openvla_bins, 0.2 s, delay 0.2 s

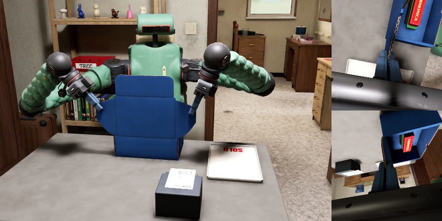R -242 -12 1236, 67 73 12, 16 -30 94, 2. L 94 2 1182, -36 87 34, 16 -30 94, 2. Base. Camera 550, -1 -95 -30

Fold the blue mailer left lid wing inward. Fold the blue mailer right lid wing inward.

130 126 133 128 153 136 0 128 126 134 128 103 120 0 128 128 128
